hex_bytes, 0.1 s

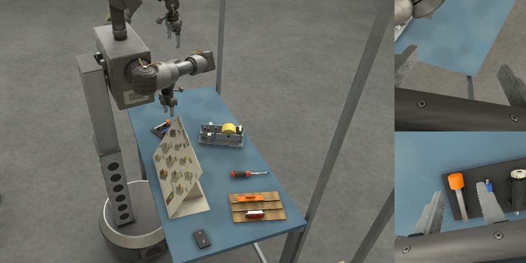R -160 1177 1567, 1 100 1, 69 0 -73, 44. L -124 792 1700, 0 100 0, -43 0 91, 110. Base. Camera 2124, 0 64 76, 100 0 0

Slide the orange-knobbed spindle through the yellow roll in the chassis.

7F47F180E800800800989800800800800800800000800800800
